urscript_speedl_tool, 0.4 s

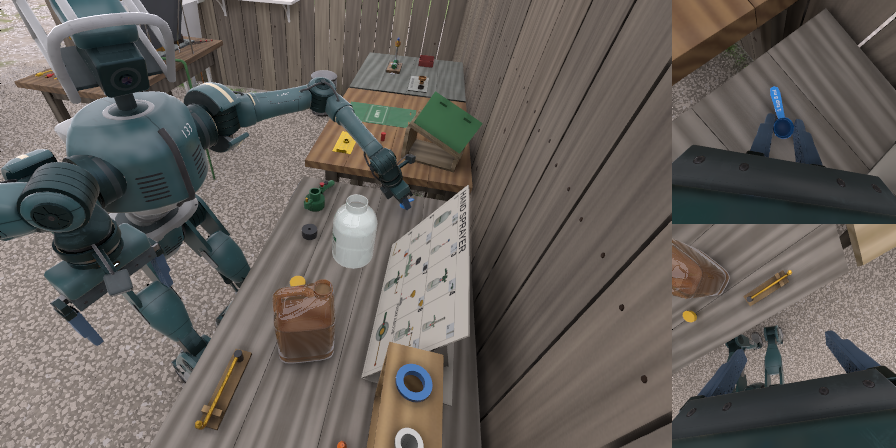R -296 450 296, 0 100 0, -51 0 -86, 110. L 249 700 871, 47 87 18, 39 -2 -92, 26. Base. Camera 746, 2 68 74, 100 -3 0

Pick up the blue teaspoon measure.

speedl(in_tool([0.000, 0.000, 0.000, 0.00, 0.00, 0.00]), a=5) # right
rq_move(0) # right
speedl(in_tool([-0.067, -0.067, -0.032, 0.78, 0.02, -1.34]), a=5) # left
rq_move(203) # left
set_base([0.000, 0.000, 0.000])
